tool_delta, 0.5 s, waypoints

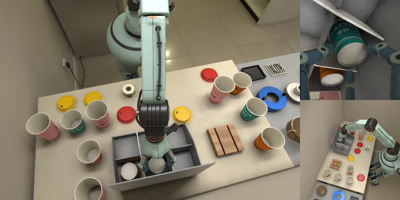R 25 691 135, 5 95 -30, 18 -31 -93, 65, tips 0 -40 147, 35 20 147, -35 20 147. Base. Camera 823, 0 88 48, 100 0 0

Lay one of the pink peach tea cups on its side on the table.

R402416437527461498464t500517500i485492500m514491500 B500500500
